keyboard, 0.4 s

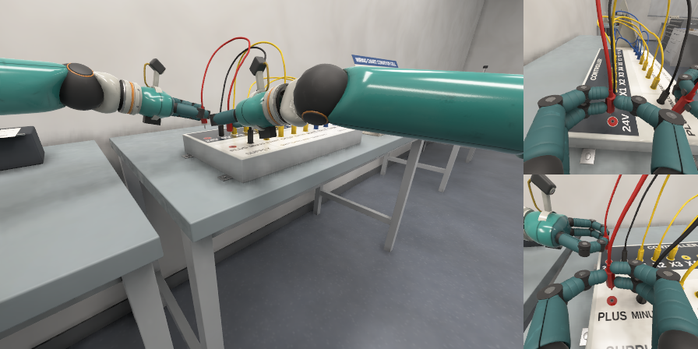R -69 76 473, -62 25 74, 77 0 64, 5, tips 0 -13 130, 12 7 130, -12 11 131. L -136 74 546, 71 27 65, 67 2 -74, 6, tips 0 12 129, 12 -10 131, -12 -12 131. Base. Head 0 23. Camera 982, 0 39 92, 100 0 0

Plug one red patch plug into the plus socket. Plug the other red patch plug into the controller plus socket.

R> d2 f3 s2 x5 L> d1 f4 s1 x6
